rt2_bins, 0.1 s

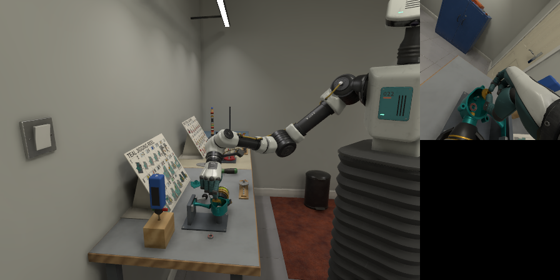R 551 -362 905, 18 18 -97, 68 69 25, 1, tips 18 35 106, 19 56 109, 7 45 63, -10 43 56, -22 42 51. Base. Camera 1040 279 1300, -58 -79 -21, -80 60 -2

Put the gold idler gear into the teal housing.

0 127 128 128 128 128 128 254 128 128 128 128 128 128 128 128 128 128 128 128 128 128 128 128 128 128
